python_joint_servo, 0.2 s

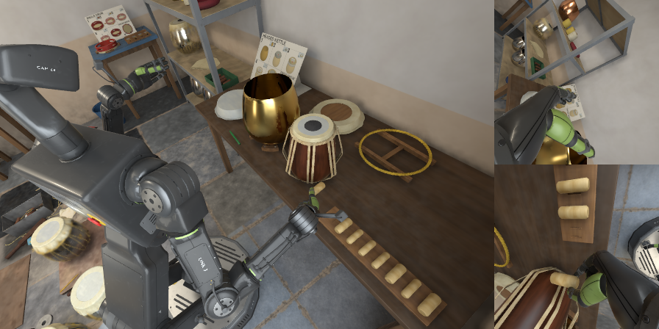R joints -25 16 42 114 55 -67 129, 352 -455 95, 95 25 -17, -12 -20 -97, 11, tips 16 29 124, 15 65 125, 6 45 62, -10 42 56, -22 41 51. L joints 29 28 -8 140 18 -71 126, 491 160 490, 65 -75 11, -76 -63 17, 96, tips 15 12 123, 21 -106 124, 4 -106 125, -13 -107 122, -28 -104 102. Torso joints 422. Base. Camera -114 -544 821, 54 40 -74, 41 -89 -17
right.servo_j([-0.436, 0.281, 0.728, 1.990, 0.951, -1.169, 2.246])
right.gripper.move(0.011)
right.move_thumb(0.016, 0.029, 0.124)
right.move_index(0.015, 0.065, 0.125)
right.move_middle(0.006, 0.045, 0.062)
right.move_ring(-0.010, 0.042, 0.056)
right.move_little(-0.022, 0.041, 0.051)
left.servo_j([0.507, 0.488, -0.148, 2.450, 0.321, -1.240, 2.191])
left.gripper.move(0.096)
left.move_thumb(0.015, 0.012, 0.123)
left.move_index(0.021, -0.106, 0.124)
left.move_middle(0.004, -0.106, 0.125)
left.move_ring(-0.013, -0.107, 0.122)
left.move_little(-0.028, -0.104, 0.102)
torso.move(0.422)
base.move(0.000, 0.000, 0.000)

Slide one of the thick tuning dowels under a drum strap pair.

right.servo_j([-0.404, 0.293, 0.720, 1.957, 0.988, -1.171, 2.241])
right.gripper.move(0.000)
right.move_thumb(0.018, 0.050, 0.117)
right.move_index(0.018, 0.043, 0.117)
right.move_ring(-0.010, 0.042, 0.057)
right.move_little(-0.021, 0.041, 0.051)
